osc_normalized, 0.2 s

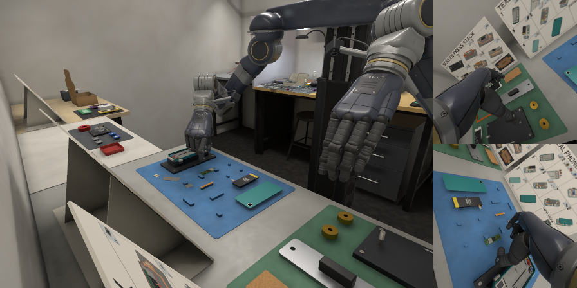R 419 -154 52, 0 0 -100, 78 62 0, 32, tips 16 15 109, 16 80 113, 6 44 74, -10 40 66, -21 39 60. L 430 268 193, 0 0 -100, -100 0 0, 96, tips 15 12 123, 21 -106 124, 4 -106 125, -13 -107 122, -28 -104 102. Base. Camera 836 436 386, -57 -73 -38, -77 63 -5

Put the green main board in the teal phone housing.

[0.003, 0.011, -0.019, -0.006, -0.003, 0.210, 0.63, 0.000, 0.042, -0.002, 0.002, -0.045, 0.000, 0.000, 0.000, 0.000, 0.000, 0.000, 0.000, 0.000, 0.000, 0.000, 0.000, 0.000, 0.000, 0.000, 0.000, 0.000, -1.00, 0.000, 0.000, 0.000, 0.000, 0.000, 0.000, 0.000, 0.000, 0.000, 0.000, 0.000, 0.000, 0.000, 0.000, 0.000, 0.000, 0.000, 0.000]
